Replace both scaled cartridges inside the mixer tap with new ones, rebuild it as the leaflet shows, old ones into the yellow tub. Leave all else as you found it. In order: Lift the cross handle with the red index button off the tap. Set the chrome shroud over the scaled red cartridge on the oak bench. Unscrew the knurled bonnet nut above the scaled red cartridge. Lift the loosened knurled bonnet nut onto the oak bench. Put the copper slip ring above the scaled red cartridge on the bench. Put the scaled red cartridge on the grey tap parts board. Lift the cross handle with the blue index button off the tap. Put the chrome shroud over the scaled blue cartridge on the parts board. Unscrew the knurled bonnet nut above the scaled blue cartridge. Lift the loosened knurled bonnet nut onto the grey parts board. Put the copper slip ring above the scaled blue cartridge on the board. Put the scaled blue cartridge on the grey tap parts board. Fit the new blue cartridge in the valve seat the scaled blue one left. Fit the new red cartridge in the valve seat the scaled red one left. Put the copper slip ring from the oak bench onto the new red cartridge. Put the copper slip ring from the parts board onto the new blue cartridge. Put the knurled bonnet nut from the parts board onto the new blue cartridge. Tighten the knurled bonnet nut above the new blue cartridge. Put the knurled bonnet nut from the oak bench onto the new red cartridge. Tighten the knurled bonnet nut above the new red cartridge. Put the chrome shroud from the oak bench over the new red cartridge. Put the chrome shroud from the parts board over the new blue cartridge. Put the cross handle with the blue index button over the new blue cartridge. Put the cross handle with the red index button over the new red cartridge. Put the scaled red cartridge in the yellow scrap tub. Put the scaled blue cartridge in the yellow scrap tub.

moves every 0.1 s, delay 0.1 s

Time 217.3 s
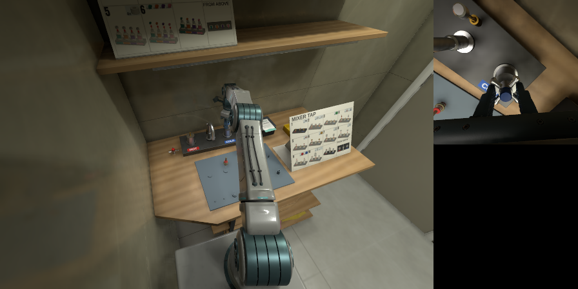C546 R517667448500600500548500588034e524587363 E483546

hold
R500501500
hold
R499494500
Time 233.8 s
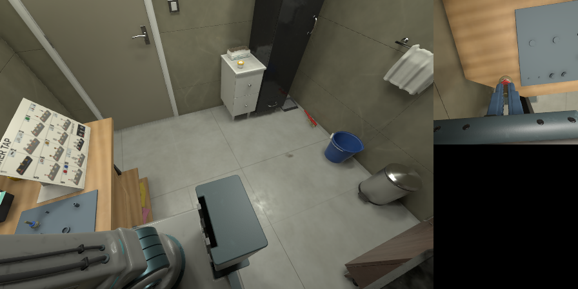C552 R370629221500600500488500599007e437522251 E403552

E692489
E696488
E696488
E692489
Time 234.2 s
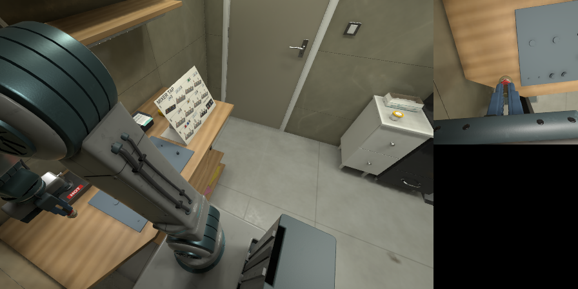C549 R402630315500600500562500578007e471523289 E448549

E684489
E672490
E658491
E640492
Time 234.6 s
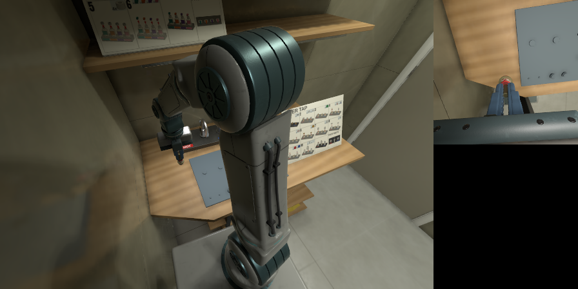C546 R495631358500600500600500509007e523524290 E494546

E619493
E596494
E571496
E545498
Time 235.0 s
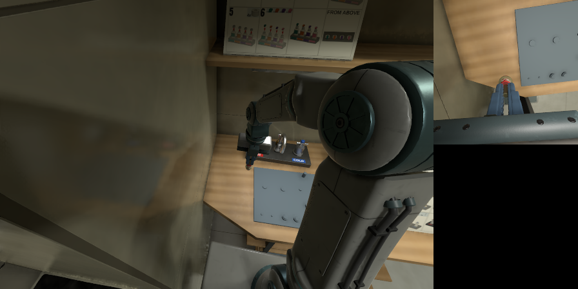C545 R542632351500600500596500472007e544524277 E515545

hold
hold
hold
hold
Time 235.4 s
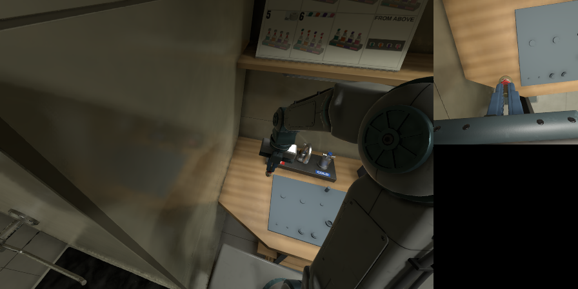C545 R552632347500600500594500465007e548524273 E520545

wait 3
B497500501
B491500503
B481500507
B471500512
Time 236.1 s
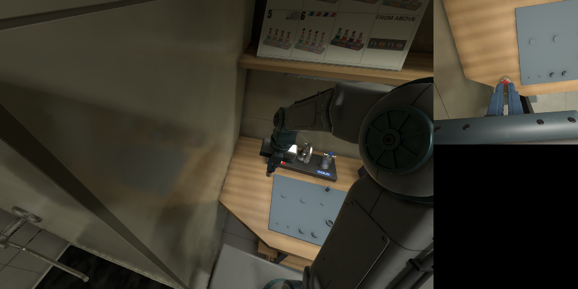C545 R552632347500600500594500465007e548524273 E520545

B462499516
B454499519
B447499521
B440499522
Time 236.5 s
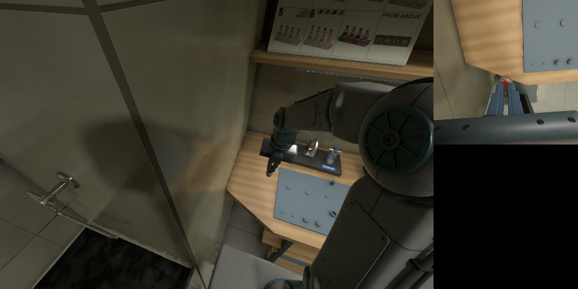C545 R552632347500600500594500465007e548524273 E520545

B435498526
B430498527
R499500499 B427498528
B424498527
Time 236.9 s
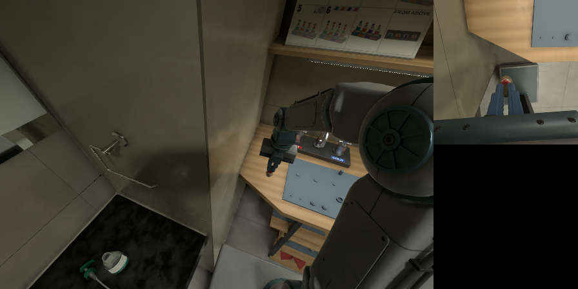C545 R552632347500600500594500465007e548524273 E520545

B424498529
B424498528
B425498527
B428498527
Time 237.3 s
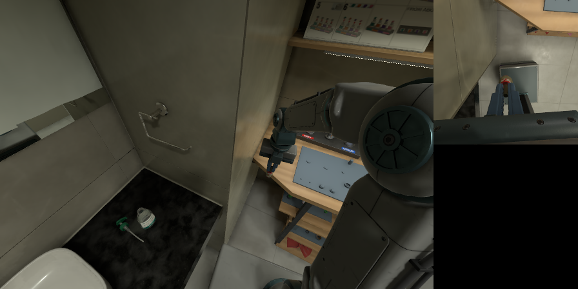C545 R552632347500600500594500465007e548524273 E520545

B432498526
B437498524
R501500501 B442499521
B450499517
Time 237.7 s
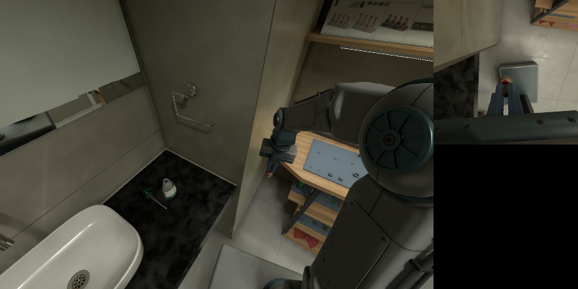C545 R552632347500600500594500465007e548524274 E520545

B458499515
R501500501 B466499513
B475500509
B484500504
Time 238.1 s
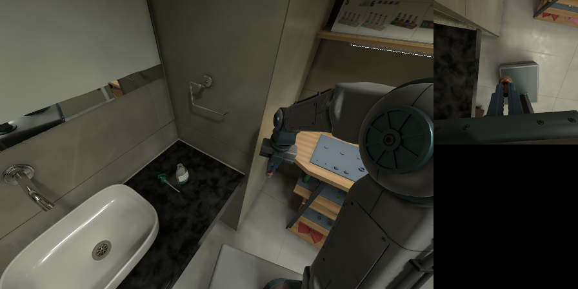C545 R552632347500600500594500465007e548524274 E520545

hold
B499500494
B501500483
B500500469
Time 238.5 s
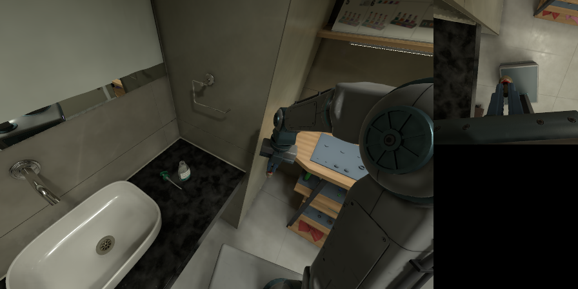C545 R552632347500600500594500465007e548524273 E520545

R501500500 B499500456
R502500500 B499500445
B499500436
B499500428
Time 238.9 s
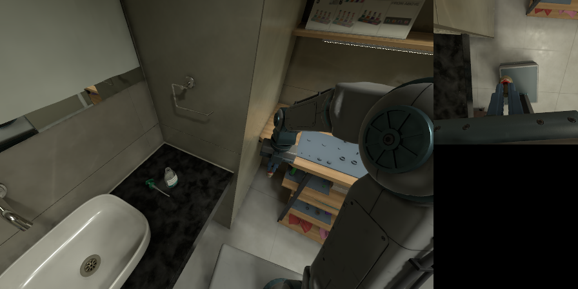C545 R552632347500600500594500465007e548524273 E520545

B499500422
B499500417
B499500414
B498500413
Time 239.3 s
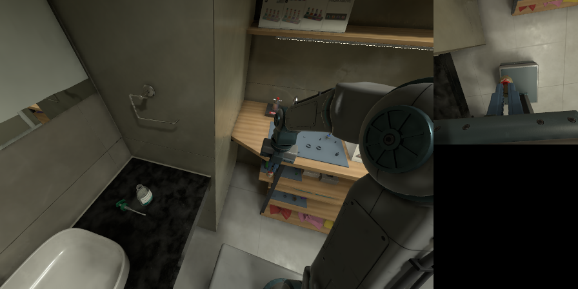C545 R552632347500600500594500465007e548524273 E520545

B498500415
B498500419
B499500424
B499500431
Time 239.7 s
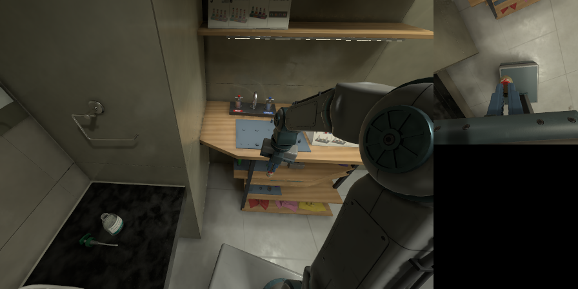C545 R552632347500600500594500465007e548524273 E520545

B499500440
B499500450
B500500462
B500500474
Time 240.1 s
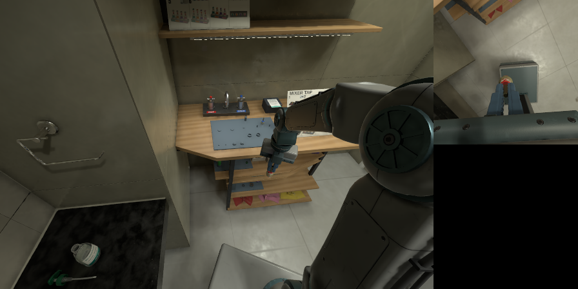C545 R552632347500600500594500465007e548525273 E520545

R499500500 B500500487
B503500493
B510500489
R500500501 B520499476
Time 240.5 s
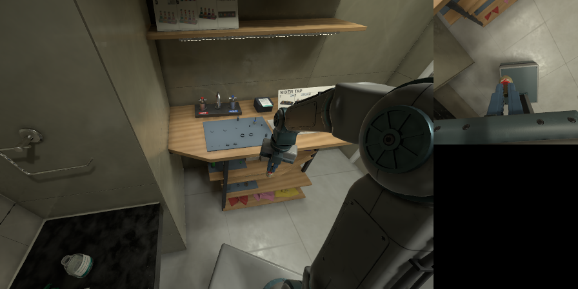C545 R552632347500600501594500465007e549524274 E520545

B530499462
R502500501 B540498451
B548497443
B555496433
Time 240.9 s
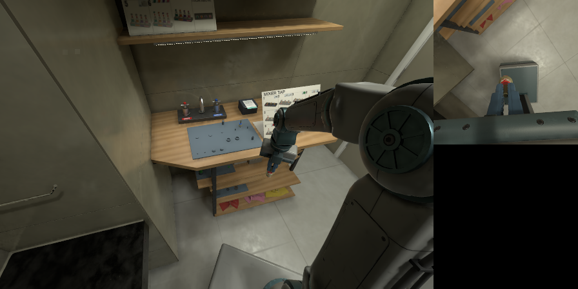C545 R552632347500600500594500465007e549524274 E520545

B561496427
R502500500 B566495422
B569495417
B570494415
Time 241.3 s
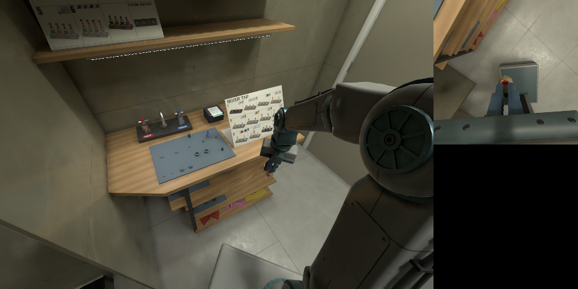C545 R552632347500600500594500465007e549524273 E520545

R501500500 B569494416
B567495418
B564495423
B560496429
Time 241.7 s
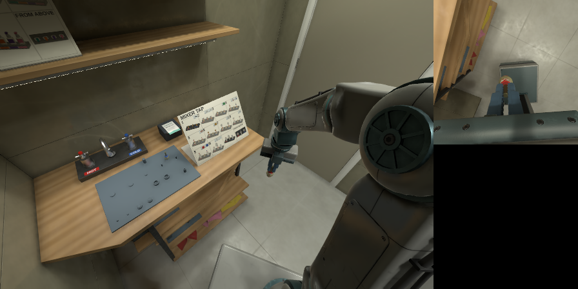C545 R552632347500600500594500465007e548524273 E520545

B554496435
B546497445
B538498455
R499499499 B528498467
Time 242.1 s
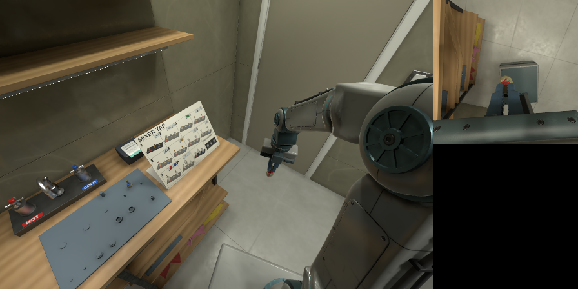C545 R552632347500600500594500465007e548524273 E520545

B519499479
R498499499 B508499490
R498499498
hold
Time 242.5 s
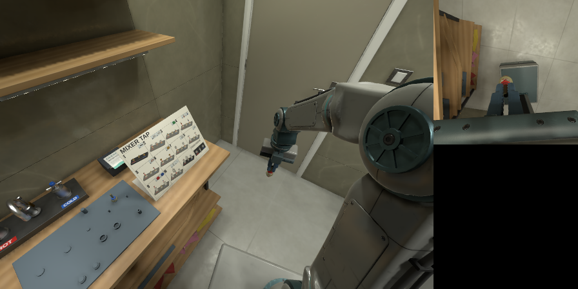C545 R552632347500600500594500465007e548524273 E520545

hold
hold
hold
hold
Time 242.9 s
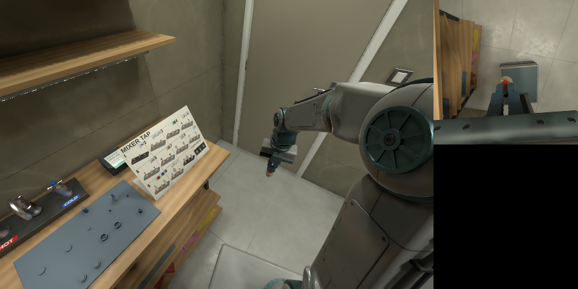C545 R552632347500600500594500465007e548524273 E520545

hold
hold
hold
hold
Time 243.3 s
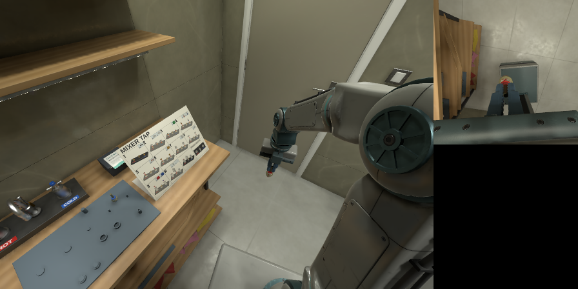C545 R552632347500600500594500465007e548524273 E520545

B501500502
B503500506
B506500515
B510500525
B514501536
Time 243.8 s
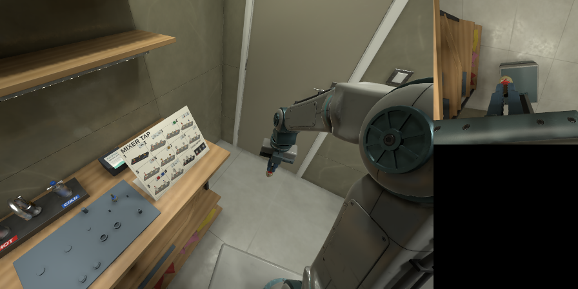C545 R552632347500600500594500465007e548524274 E520545

R499500500 B517501544
B521501552
R499500500 B524501559
B527502567
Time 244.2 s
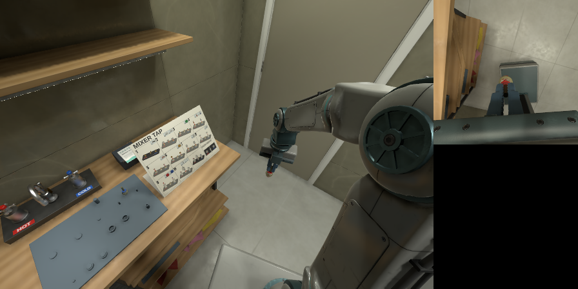C545 R552632347500600500594500465007e548524275 E520545

B530503575
R499499500 B532503581
B534503584
B536504588
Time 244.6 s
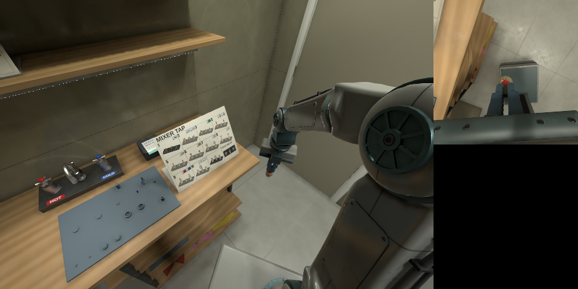C545 R551632347500600500594500465007e547524275 E520545

B538504591
B539505594
R499500500 B540505593
B540505594
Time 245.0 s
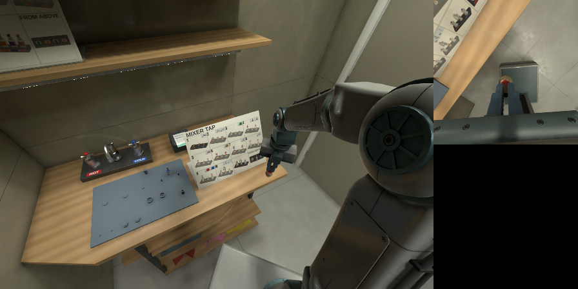C545 R551632347500600500594500465007e547524275 E520545

B540505591
B540505590
B540504587
B538504584
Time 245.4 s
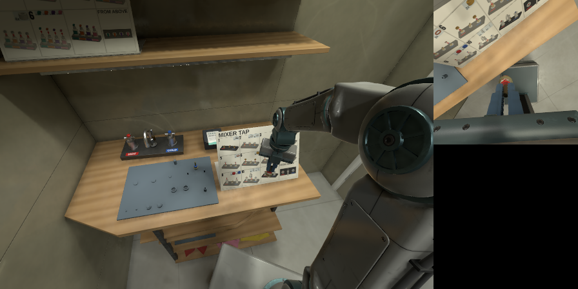C545 R551632347500600500594500465007e547524275 E520545

B537504581
B535504579
R500500500 B533503572
B530503567
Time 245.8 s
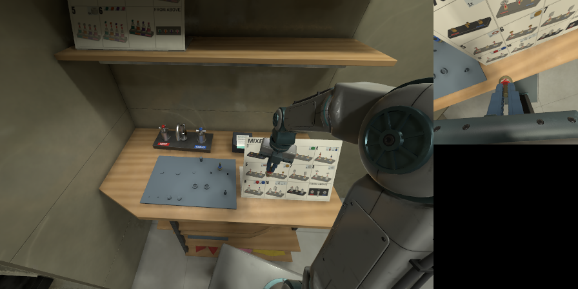C545 R551632347500600500594500465007e548524275 E520545

B528503561
B525503557
B522502548
R501500499 B519502541
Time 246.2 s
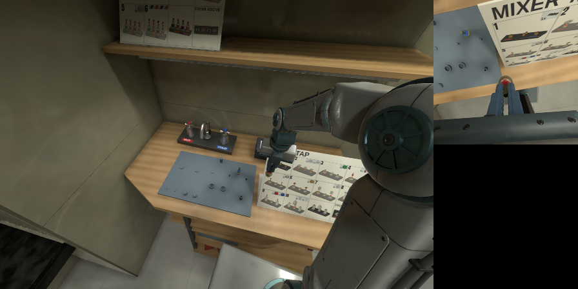C545 R551632347500600500594500465007e548524274 E520545

B515502533
B511502527
R500499500 B508502518
B505502511
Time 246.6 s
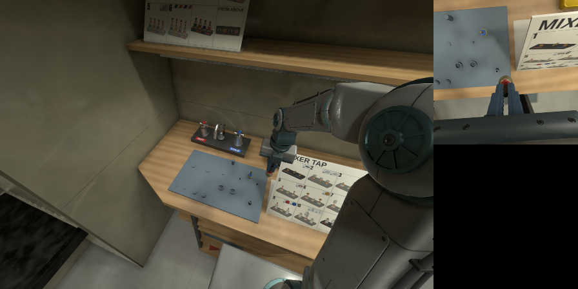C545 R552632347500600500594500465007e548524274 E520545

R501499500
hold
hold
hold
